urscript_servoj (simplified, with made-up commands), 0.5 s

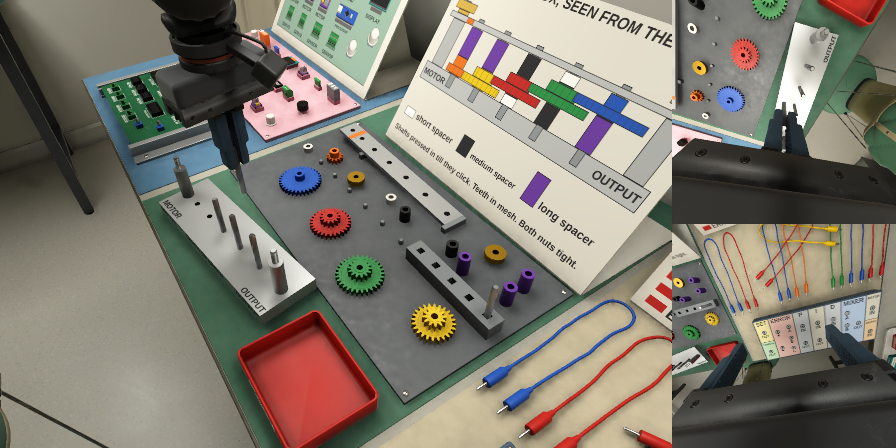R joints 135 67 -109 103 -68 108 -144, 659 -479 283, 0 0 -100, 0 -100 0, 110. L joints 119 37 -96 126 114 -86 7, 543 42 145, 1 0 -100, -98 -17 -1, 6. Torso joints 482. Camera 421 -437 485, 34 63 -70, 86 -51 -4
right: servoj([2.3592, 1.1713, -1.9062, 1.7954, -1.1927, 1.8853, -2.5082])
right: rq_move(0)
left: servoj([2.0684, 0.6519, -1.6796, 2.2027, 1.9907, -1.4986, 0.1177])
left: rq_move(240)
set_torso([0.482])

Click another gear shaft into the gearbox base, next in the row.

right: servoj([2.3572, 1.1715, -1.9073, 1.7942, -1.1941, 1.8840, -2.5102])
left: servoj([2.0599, 0.7670, -1.7044, 2.3256, 1.9612, -1.4913, 0.1225])
left: rq_move(254)
